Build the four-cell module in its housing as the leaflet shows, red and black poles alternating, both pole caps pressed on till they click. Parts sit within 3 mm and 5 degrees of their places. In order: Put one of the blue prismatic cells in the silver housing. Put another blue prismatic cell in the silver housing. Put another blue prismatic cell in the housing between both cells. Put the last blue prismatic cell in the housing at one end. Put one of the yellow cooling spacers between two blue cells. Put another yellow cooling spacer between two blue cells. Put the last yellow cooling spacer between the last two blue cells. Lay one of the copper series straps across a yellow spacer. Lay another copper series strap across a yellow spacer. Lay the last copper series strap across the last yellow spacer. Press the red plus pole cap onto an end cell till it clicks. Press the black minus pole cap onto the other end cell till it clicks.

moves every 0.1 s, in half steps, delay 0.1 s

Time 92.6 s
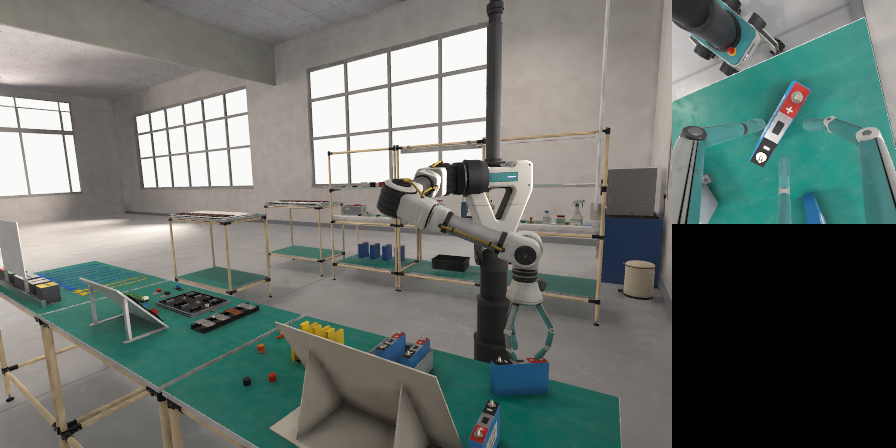C509 R621631479500600500503500400058t500465699i530518699m470518699e545525510

R502544502t500511500i490494500m509494500
R502530502t500512500i490494500m510494500
Rt500512500i490494500m510494500
R502506500t500501500i499499500m501500500
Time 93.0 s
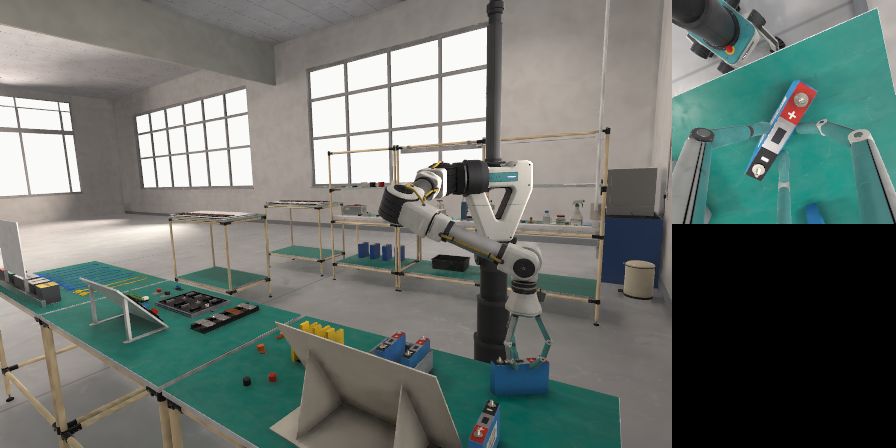C509 R621637479500600500503500400035t500475700i520512700m480512699e546528510

Rt500508497i491494496m508494497
Rt500520493i478486490m521486491
Rt500530488i466479483m534480484
Rt500530489i473480487m527481487
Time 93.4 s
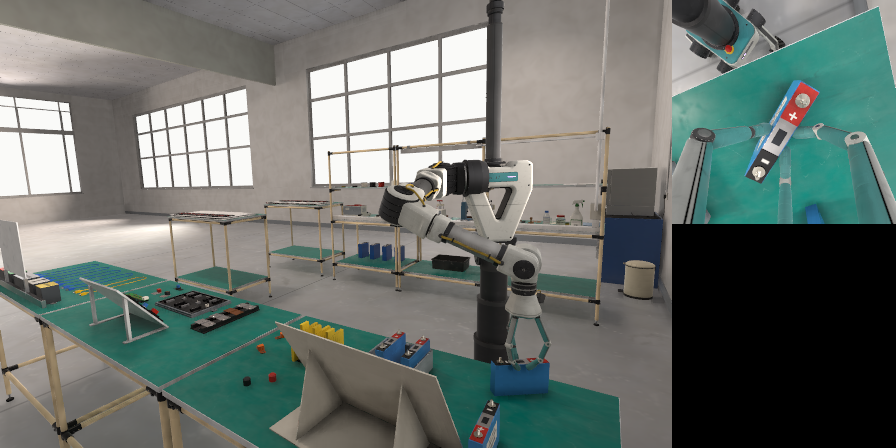C509 R621637479500600500503500400019t500476699i506510695m493510695e546528510

R502496500t500534487i482479490m518480490
R502492500t500532489i485478491m514479491
R502488500i486477491m514478491
R502480500i486476491m513477491
R497460504500504500500i487476490m513477490
R490440509500510500500i488475490m513476490
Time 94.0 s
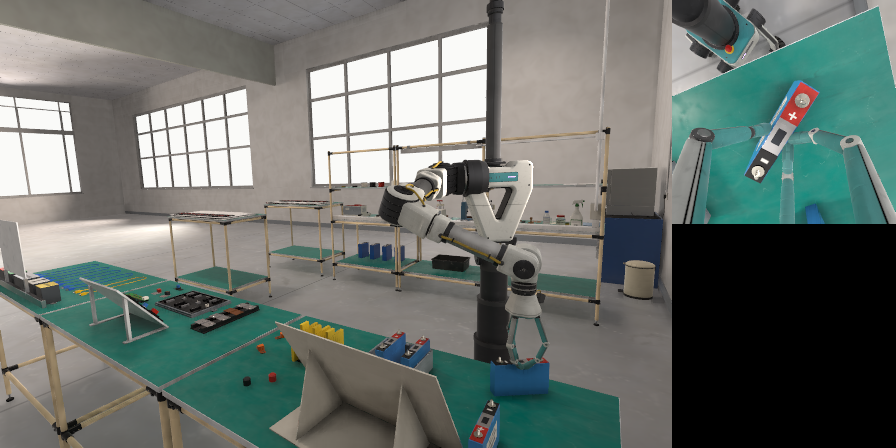C509 R621636479500600500503500400017t500475699i504509696m494509696e545527510

R469424517500526500500t500533488i489475490m512477490
R445416528500542502500i490475491m511476491
R428420533500558500500
R419428537502568500500i492475491m510476491
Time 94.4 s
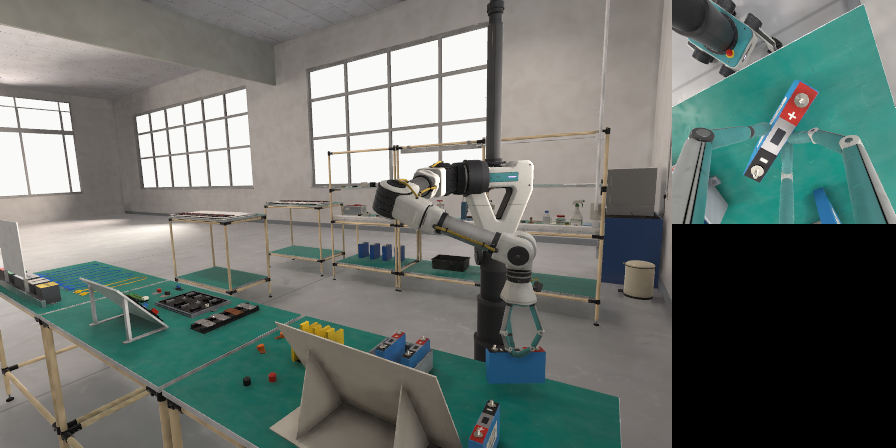C509 R615626481500600499488500401017t500475699i505508696m494508696e537521516

R419440537502574500500i492474491m509476491e424466571
R423448536502576500500t500535488i493474492m508476492
R427452535500576502500
R429456535502576500500t500535487i495474492m506476492
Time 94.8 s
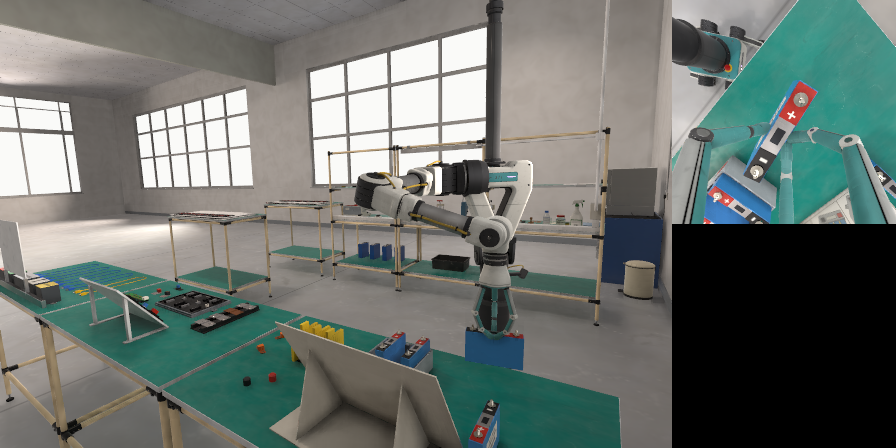C509 R601617486500600500450500414017t500474699i505507696m494507696e525516527

R430458533502576502500
R430462533502576500500i496474493m505475493
R432464533500576500500
R432464533500576500500
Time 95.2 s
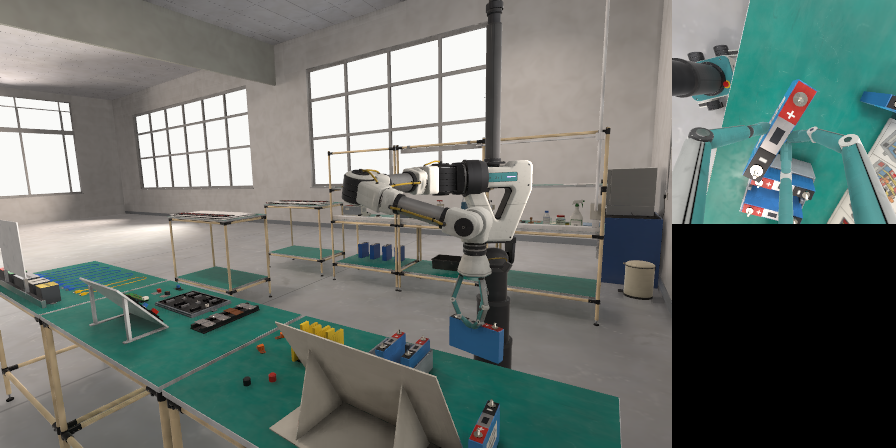C509 R588611492500600500415500447017t500473699i505507696m494507696e517515539

R430464533500576502500
R430466533500576502500e458488584
R428468533500576500500e463490589
R426470534500576500500
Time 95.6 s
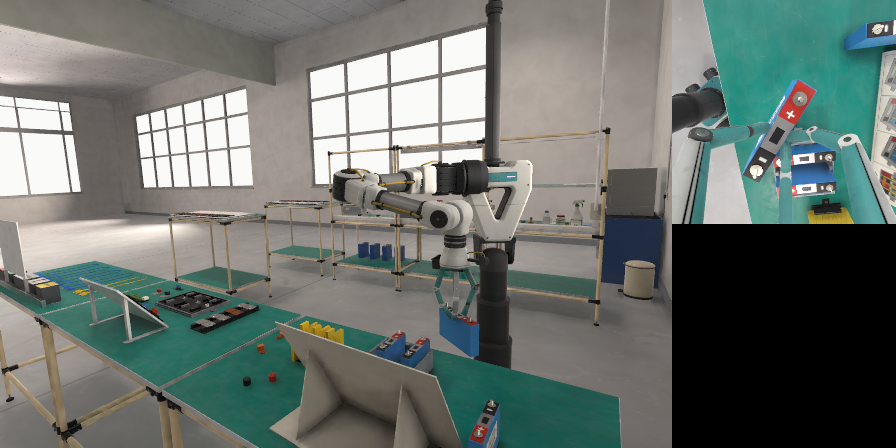C509 R578607496500600500402500481017t500473699i506506696m494506696e510513552

R423470536500576500500
R417472539502576500500
R410474542502574500500
R404480545500572500500
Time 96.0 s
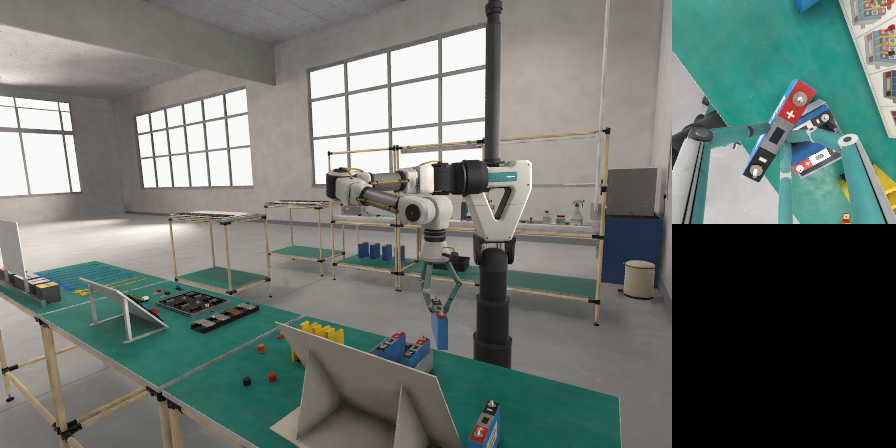C509 R563603503500600500404500528017t500473699i506506696m494506696e505513568

R399498546500564500500
R401520547500552500500
R427548535500534500500
R458566520
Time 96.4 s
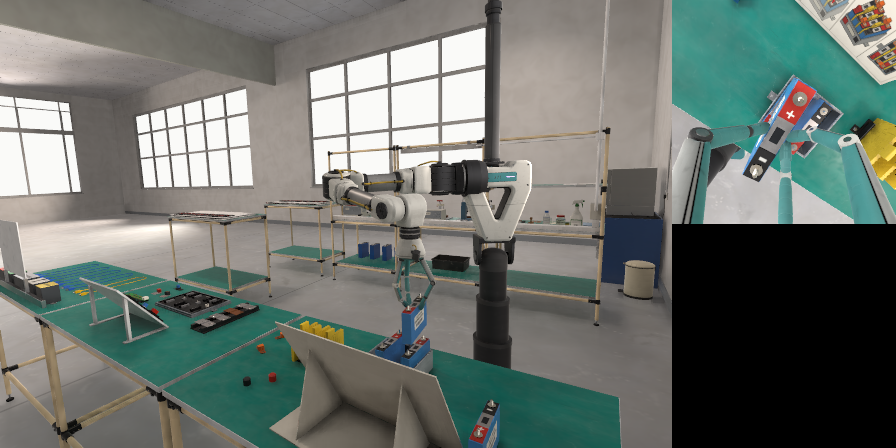C509 R547606510500600500418500557017t500473699i506506696m494506696e503515584

R487570508500506502500
R500560502t500537486i496476492m504476492
R504538503
hold
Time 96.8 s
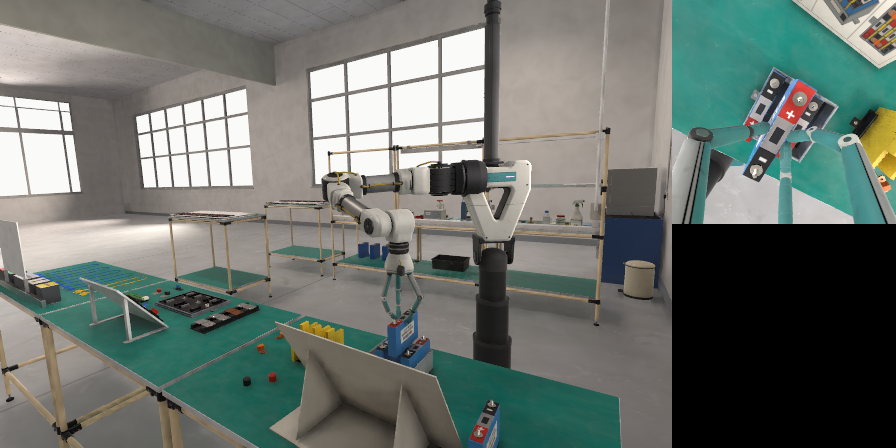C509 R545616510500600500419499559017t500473699i505506696m494506696e503516583

hold
hold
hold
R504498503503500496500
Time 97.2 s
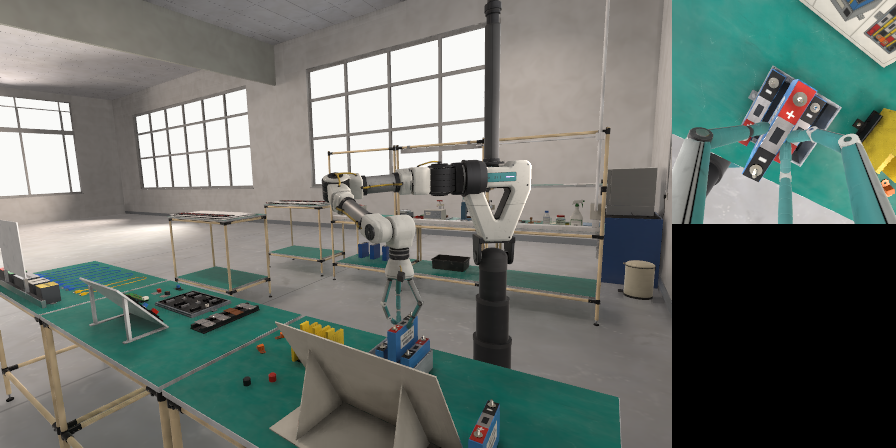C509 R544618511500600500419499559017t500473699i505506696m494506696e503517583

R503504505505498495500
R501508504505498495500
R502510502
R502510500502500498500
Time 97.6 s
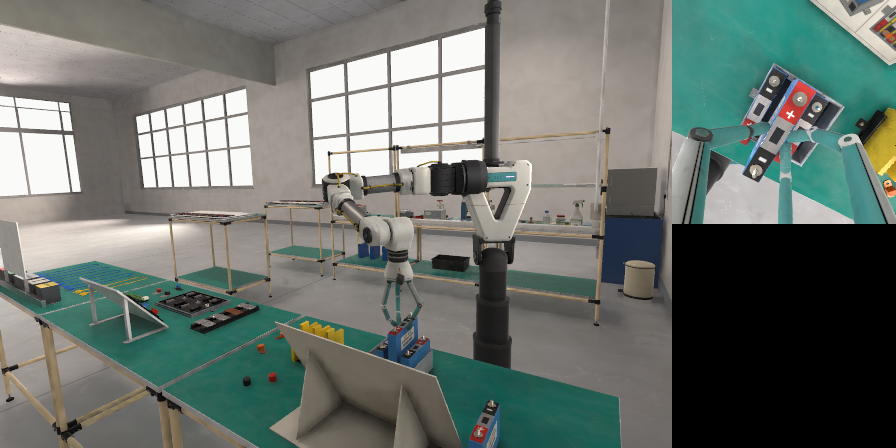C509 R544620511502600503419500558017t500473699i505506696m494506696e503517582

R500508498
R500506498500500500500
R500506498
R503508505493500503500
